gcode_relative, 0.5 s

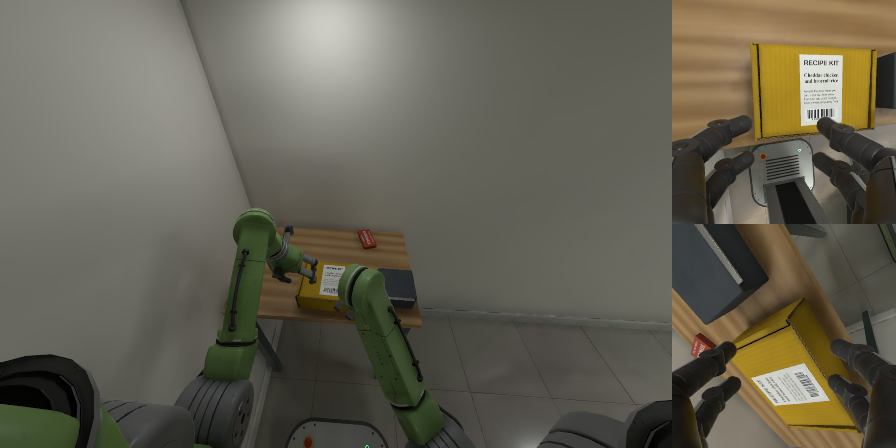R 448 -32 994, 44 -1 -90, -74 56 -37, 83, tips 18 -50 147, 18 49 147, -18 50 147, -18 -50 147. L 477 132 1037, 21 -23 -95, -11 -97 21, 57, tips 18 37 147, 18 -36 147, -18 -36 147, -18 36 147. Base. Camera 113 6 1604, 72 4 -70, 6 -100 0

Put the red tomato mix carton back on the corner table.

T1 G91 G1 X74.3 Y-68.4 Z15.1 A6.6 B15.8 C-25.1 S83.8
T2 G91 G1 X-1.0 Y7.7 Z2.9 A1.0 B-1.0 C0.0 S55.1
T2 M100 (thumb) 0.0 -1.2 0.3
